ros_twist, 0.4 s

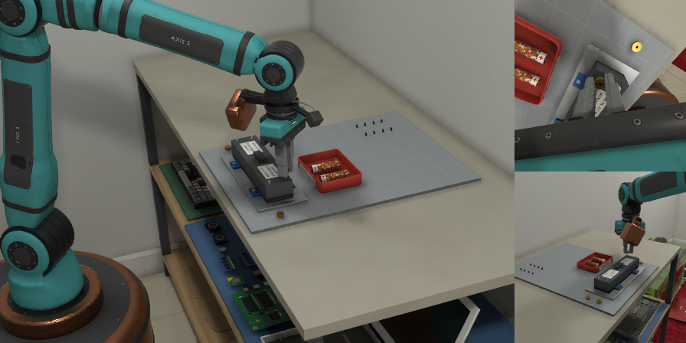R 652 -219 85, 0 0 -100, -55 -84 0, 14. Camera 541 -1786 898, 3 89 -46, 100 -7 -7

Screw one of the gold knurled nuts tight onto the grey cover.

twist: {linear: {x: 0.000, y: 0.001, z: -0.008}, angular: {x: 0.00, y: 0.00, z: 0.00}}
gripper: {position: 0.000}
